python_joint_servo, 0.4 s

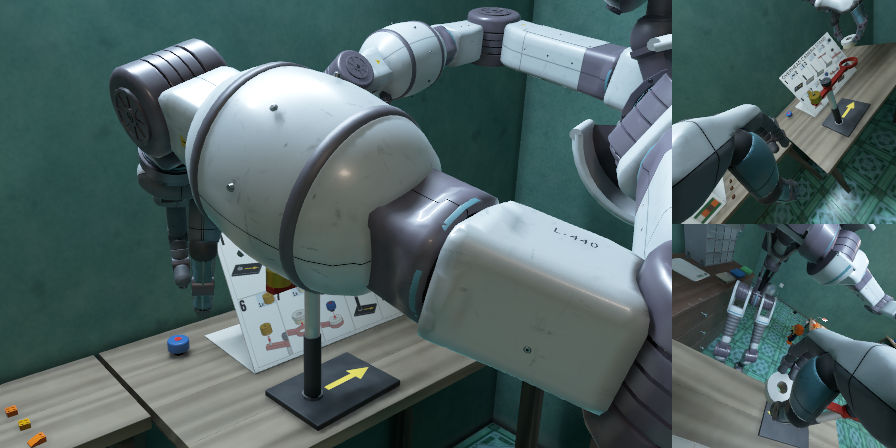R joints 127 29 -104 107 -43 76 92, 513 27 300, 0 -1 -100, -92 40 -1, 47, tips 21 23 153, 34 91 155, 9 90 154. L joints 147 103 -110 113 106 -73 -29, 505 549 340, -1 0 -100, -76 64 1, 60, tips 21 -18 153, 34 -98 155, 9 -99 154. Torso joints 477. Camera 33 1043 627, 48 -82 -31, -86 -51 1
right.servo_j([2.212, 0.504, -1.812, 1.870, -0.758, 1.330, 1.600])
right.gripper.move(0.047)
right.move_thumb(0.021, 0.023, 0.153)
right.move_index(0.034, 0.091, 0.155)
right.move_middle(0.009, 0.090, 0.154)
left.servo_j([2.560, 1.797, -1.914, 1.971, 1.853, -1.268, -0.514])
left.gripper.move(0.060)
left.move_thumb(0.021, -0.018, 0.153)
left.move_index(0.034, -0.098, 0.155)
left.move_middle(0.009, -0.099, 0.154)
torso.move(0.477)

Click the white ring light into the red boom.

right.servo_j([2.207, 0.319, -1.776, 1.765, -0.727, 1.369, 1.555])
right.gripper.move(0.033)
right.move_thumb(0.022, 0.039, 0.150)
right.move_index(0.033, 0.082, 0.153)
right.move_middle(0.009, 0.082, 0.152)
left.servo_j([2.562, 1.797, -1.912, 1.974, 1.853, -1.268, -0.510])
left.move_thumb(0.022, -0.018, 0.153)
